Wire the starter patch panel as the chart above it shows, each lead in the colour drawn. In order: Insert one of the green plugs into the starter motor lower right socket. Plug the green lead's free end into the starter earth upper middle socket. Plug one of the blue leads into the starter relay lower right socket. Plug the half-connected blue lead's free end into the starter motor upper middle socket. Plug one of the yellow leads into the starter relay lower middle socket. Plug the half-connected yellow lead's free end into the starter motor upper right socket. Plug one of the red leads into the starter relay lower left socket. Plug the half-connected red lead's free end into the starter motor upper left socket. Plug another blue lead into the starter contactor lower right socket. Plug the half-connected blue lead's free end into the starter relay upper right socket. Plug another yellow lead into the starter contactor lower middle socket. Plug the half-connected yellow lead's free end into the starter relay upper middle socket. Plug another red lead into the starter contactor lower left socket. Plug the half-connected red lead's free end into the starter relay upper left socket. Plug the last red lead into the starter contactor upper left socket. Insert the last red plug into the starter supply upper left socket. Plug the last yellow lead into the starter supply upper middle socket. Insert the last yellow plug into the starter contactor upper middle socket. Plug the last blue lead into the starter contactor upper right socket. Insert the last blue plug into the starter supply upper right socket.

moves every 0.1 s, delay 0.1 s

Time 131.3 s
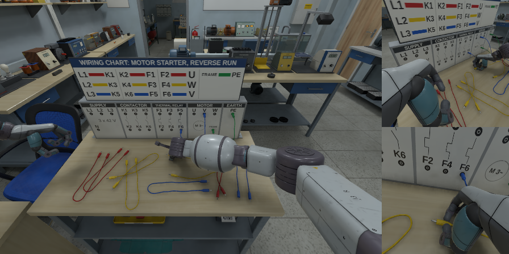C538 R471684410470595509531500595000t524543633i527569635m509554582e573600321 L360630367547587483466500406013t524465633i526418636m508446593e327551245 E500538

R498477502490514503500t502508497i502492496m500501497
R498480503485522505500t502509496i502492495
R498484504483527508500t502510495i502490494m500502499
R498485504483528510500t502512494i502488493
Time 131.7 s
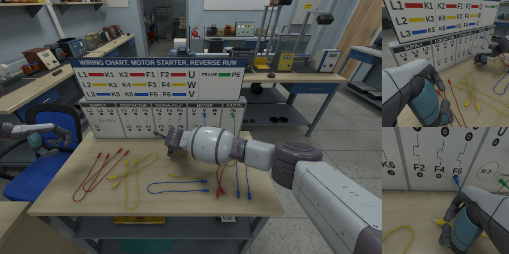C538 R470675411466594502552517584000t524543633i528569635m509555579e568597324 L360629367547587483466500406013t524465633i526418636m508446593e327551246 E500538

R497486504483528512500t502514493i502487492
R497486506485528514500t502515492i502485491
R497488507487528515500t502516492
R498490509488528516500i502485491
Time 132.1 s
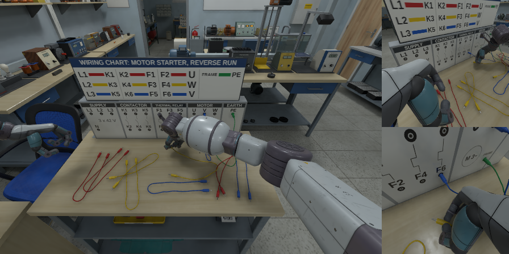C538 R468669412450587499572542555000t525543633i528569635m509556578e563598324 L360630367547587483466500406013t524465633i526418636m508446593e327551245 E500538

R498492511490528518500
R498494513492528519500
R498496514495527519500e502519491
R498498515497527519500e503521489
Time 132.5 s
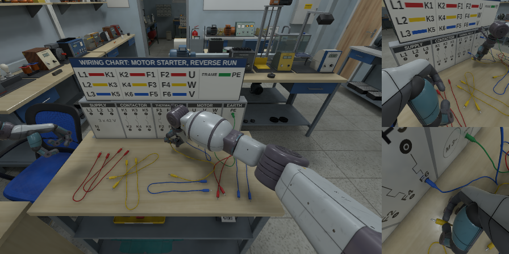C538 R466665418430570514571569512000t524543633i531568635m509556578e561604321 L360630367547587483466500406013t524465633i526418636m508446593e327551245 E500538

R499501518499524518500e501518490
R499499523501519515500t504516491
R499501523501511508500
R499503521501505503500
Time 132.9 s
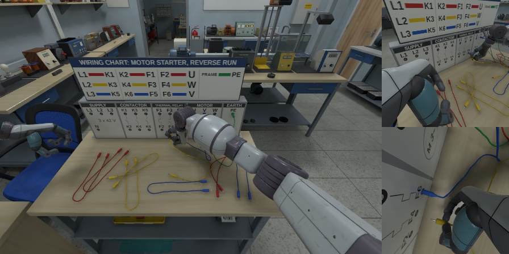C538 R465664427423552536553584491000t524543633i531568635m509556578e559609319 L360629367547587483466500406013t524465633i526418636m508446593e327551245 E500538

R499501514
R500501505t502517491i500483490
hold
hold
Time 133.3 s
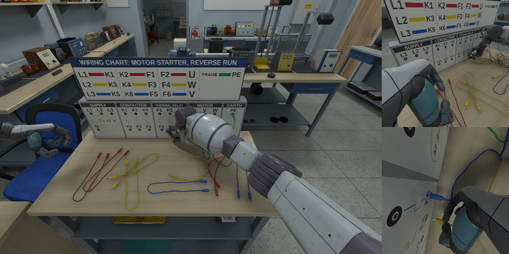C538 R465664432423551539552585491000t524543633i529568636m509556578e557607320 L360630367547587483466500406013t524465633i526418636m508446593e327551245 E500538

Rt502516493i502484491
Rt501512495i502488493m500500499
Rt501509497i501491495
hold
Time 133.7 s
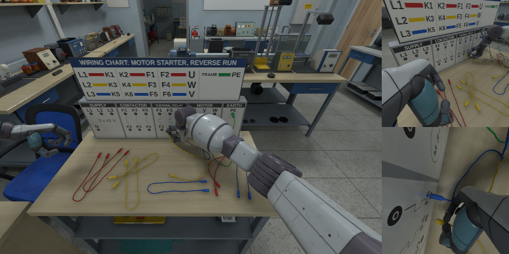C538 R465664432423551539552585491000t524543633i528568636m509556578e557607320 L360630367547587483466500406013t524465633i526418636m508446593e327551245 E500538

hold
Rt502510495i502490494m500500501
R500501502i502489494
R500502505500499500500t502511495
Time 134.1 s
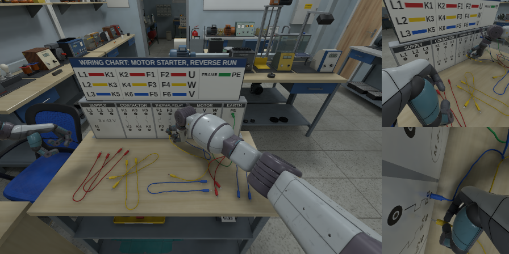C538 R465664432423551539552585491000t523543633i527568636m509556578e557607320 L360629367547587483466500406013t524465633i526418636m508446593e327551245 E500538

R500502506
R499501505500499500500
R499501505t502513494i502487492
R500501505501499499500t503515493i503485491
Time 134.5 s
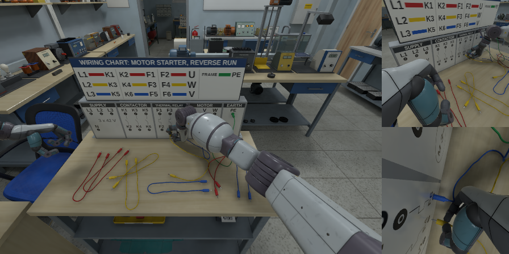C538 R465665434423551538552585491000t523543633i527568636m509556578e555606321 L360629367547587483466500406013t524465633i526418636m508446593e327551245 E500538

R500501506t503517492i504484490
R500500506t503519490i504482488
R500499507500499500500t503520489i504480487
R501499507t504521488i505479486
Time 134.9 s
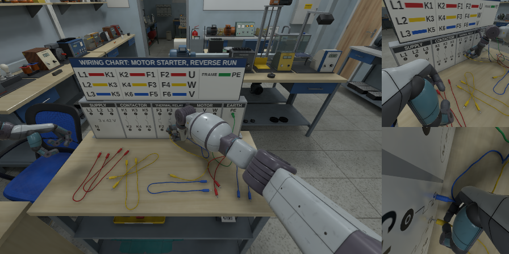C538 R465665436423551538552585492000t523544633i527568636m509556578e552605321 L360629367547587483466500406013t524465633i526418636m508446593e327551245 E500538

hold
R501500500500500500500
hold
hold
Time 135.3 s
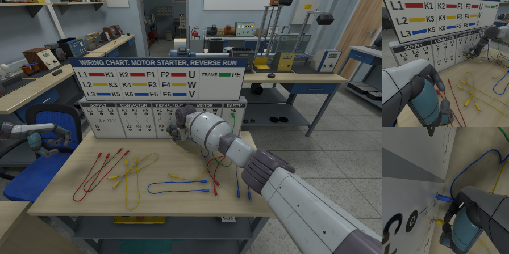C538 R465666436423551538552585492000t523543633i527568636m509556578e553605321 L360629367547587483466500406013t524465633i526418636m508446593e327551246 E500538

hold
R501500501500499499500
hold
R501499501t504523487i505478485
R503498502
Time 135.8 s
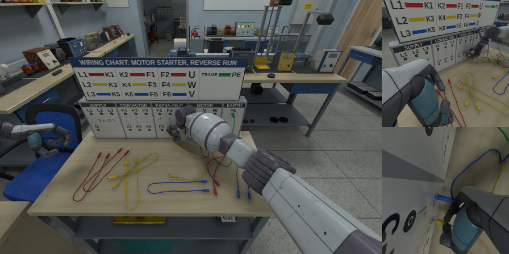C538 R465665436423551538552585492000t523544633i527568636m509556578e553605321 L360630367547587483466500406013t524465633i526418636m508446593e327551245 E500538

R504498502
R505497503
R505497504
R504497505502502499500
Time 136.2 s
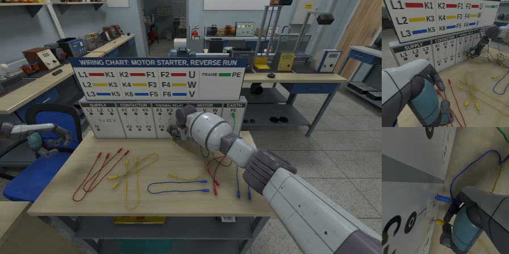C538 R466665437423551538552585492000t523544633i527568637m509556578e553605321 L360629367547587483466500406013t524465633i526418636m508446593e327551245 E500538

R503498506504505499500
R503499507504507499500
R502499508504506498500
R503498508
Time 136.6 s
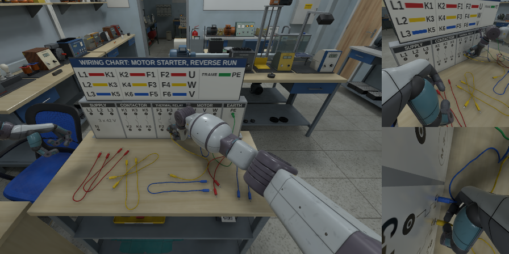C538 R466665438427549547552585492000t522544633i527569637m509556578e554606321 L360629367547587483466500406013t524465633i526418636m508446593e327551246 E500538

R504498509501501499500
R504498510
R504498511
R504498511
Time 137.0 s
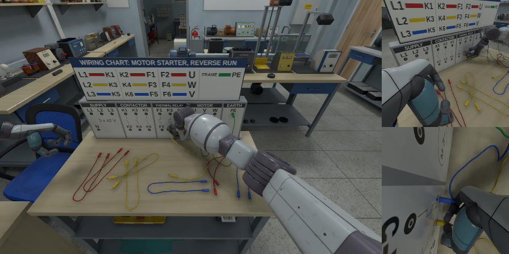C538 R466665440427549548552585492000t521544633i527569637m509556578e553606321 L360629367547587484466501406013t524465633i526418636m508446593e327551246 E500538

R504498511
R504498513
R504498514
R500502502500500500500
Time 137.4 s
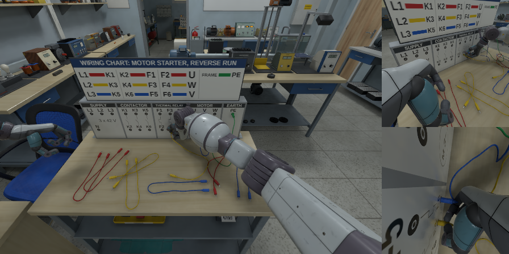C538 R466665441427549548552585492000t519544633i527569637m509556578e552606322 L360629367547587484466501406013t524465633i526418636m508446593e327551246 E500538

Ri505476484
hold
hold
R502501503
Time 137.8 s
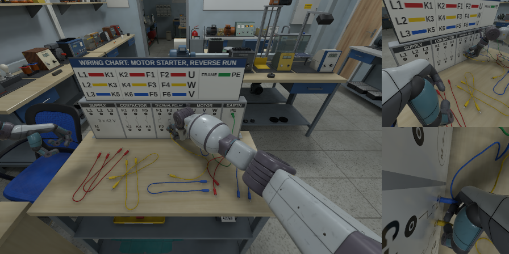C538 R466665440427548549551586492000t520544633i527569637m509556578e553606321 L360630367547587483466500406013t524465633i526418636m508446593e327551246 E500538

hold
hold
R501501501
R501501500
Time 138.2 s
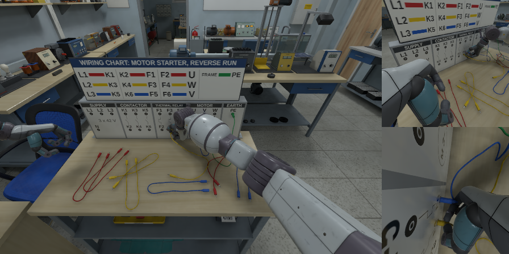C538 R466665440427548549551586492000t521544633i528568637m509556578e553606321 L360630367547587483466500406013t524465633i526418636m508446593e327551246 E500538

hold
R501501499
hold
hold
R501501500i504478484 L510499508
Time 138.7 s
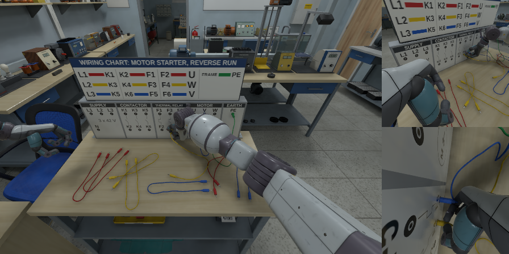C538 R466665440427548549551586492000t521544633i528568637m509556578e553606321 L360630367547587483466500406013t524465633i526418636m508446593e327551245 E500538

Rt505514492i503488490m500499504 L523499517
Rt503500499i499504496m500498509 L538499528
R504499499t502492502i497512498m500499508 L546499535
R508496492t501491501i493514499m500499510 L549499538e514497538
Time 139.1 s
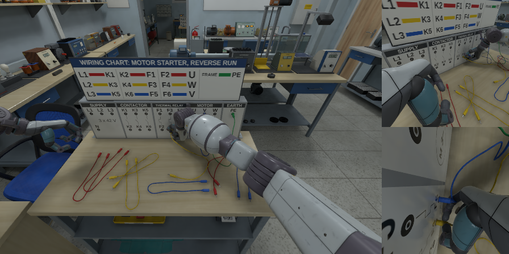C538 R466665439427548549551586492001t524542633i529572634m509554586e554607321 L374629378547586483466500406013t524465633i526418636m508446593e330551256 E500538

R511493480t501491500i495512501 L545500535e515496537
R512488463499498498500t500497499i498504500 L535499526e512497528
R512485451499495496500 L524499516e508499518
R509485447499488490500i500498500 L511499507
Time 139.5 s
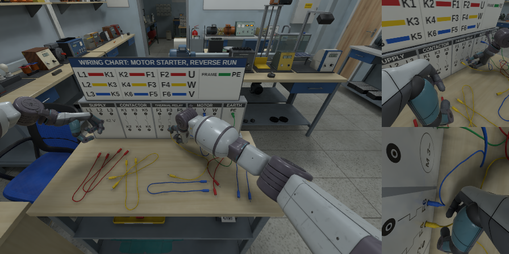C538 R471661425428551547554584493013t524535633i526583635m509554592e569610316 L388629389547586483466500406013t524465633i526418636m508446593e335550268 E500538

R504485449499482484500
R501487454499478480500 L499500500
R500491456499476479500
R500490457501476478500
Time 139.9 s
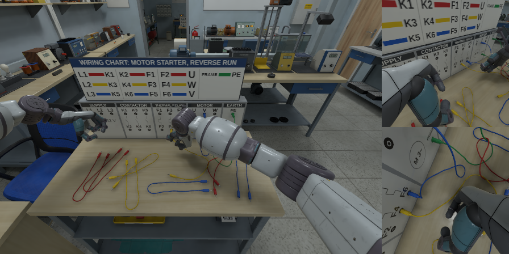C538 R473657404433569527574567511012t524535633i526581635m509554592e578605318 L390629390547587483466500406013t524465633i526418636m508446593e336550269 E500538

R500489456503476478500
R501491456505477479500
R502494456506477479500
R503500456508477480500
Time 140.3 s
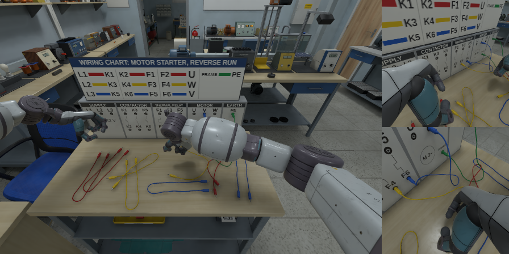C538 R474654386451586513582540541012t524535633i526581635m509554592e582597321 L390629390547587483466500406013t524465633i526418636m508446593e335550269 E500538

R505508458509477481500
R508521465511477482500e508497498
R509532474512479483500
R506540484510483487500
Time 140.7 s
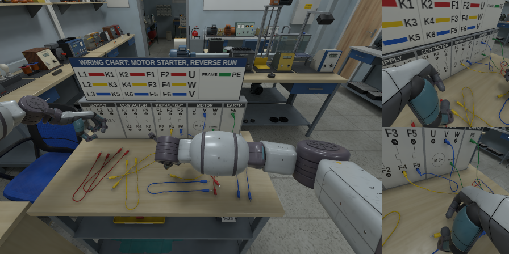C538 R478662371471594516571510570012t524535633i526581635m509554592e585595320 L390629390547587483466500406013t524465633i526418636m508446593e335550269 E500538

R502543492507488492500
R499537498503494496500e494504500
R498527500501498499500e492495505
R499512501e494492505
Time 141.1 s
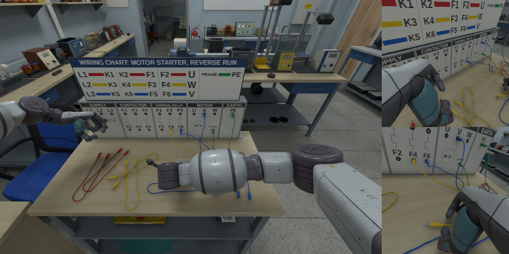C538 R479677370477595519563500578012t524535633i526581635m509554592e583596320 L390629390547587483466500406013t524465633i526418636m508446593e335550269 E500538

hold
hold
hold
R497502505
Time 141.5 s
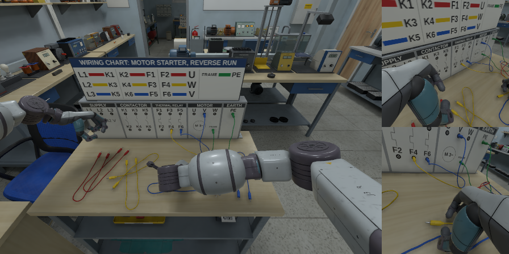C538 R479678369477595519563500578012t524535633i526581635m509554592e582595321 L390629390547587483466500406013t524465633i526418636m508446593e335550269 E500538

R493505509
R492508510500501500500
R493511508
R496511505
